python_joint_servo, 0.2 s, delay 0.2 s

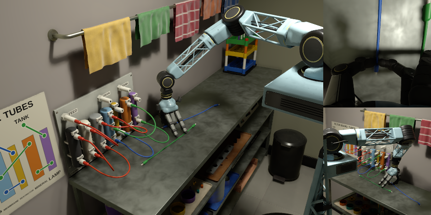R joints 24 85 52 88 -79 53 -109, 742 124 4, -4 2 -100, -97 24 5, 6, tips 0 -16 157, 30 122 160, 0 13 160, -30 122 159. Torso joints 745. Base. Camera -221 1161 867, 62 -64 -46, -73 -68 -4
arm.servo_j([0.427, 1.491, 0.907, 1.536, -1.385, 0.920, -1.899])
arm.gripper.move(0.006)
arm.move_thumb(0.000, -0.016, 0.157)
arm.move_index(0.030, 0.122, 0.160)
arm.move_middle(0.000, 0.013, 0.160)
arm.move_ring(-0.030, 0.122, 0.159)
torso.move(0.745)
base.move(0.000, 0.000, 0.000)

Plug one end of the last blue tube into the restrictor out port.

arm.gripper.move(0.000)
arm.move_thumb(0.000, -0.013, 0.157)
arm.move_index(0.030, 0.125, 0.157)
arm.move_middle(0.000, 0.006, 0.157)
arm.move_ring(-0.030, 0.123, 0.159)
